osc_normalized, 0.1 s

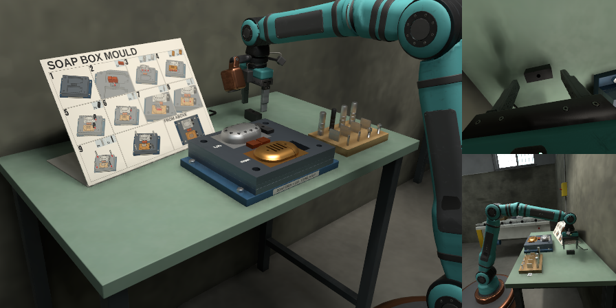R 809 -111 877, 1 0 -100, -98 17 -1, 84. Camera -72 929 1332, 62 -66 -42, -72 -69 3

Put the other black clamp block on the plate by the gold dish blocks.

[0.003, -0.002, -0.023, 0.000, 0.000, 0.000, -0.53]
